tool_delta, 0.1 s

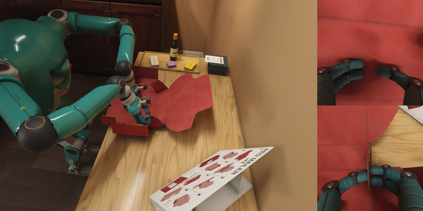R -27 656 511, 52 86 -4, -7 0 -100, 0, tips 0 -9 130, 12 7 130, -12 6 130. L -92 713 653, 22 97 -7, -7 -5 -100, 25, tips 0 22 129, 12 -20 131, -12 -21 130. Base. Camera 1499, 2 73 68, 100 -3 0

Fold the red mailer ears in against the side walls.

R478498502501501499501t500512491i500488493m500492496 L500497509500501500506t500500500i500500500m500488508 B500500500
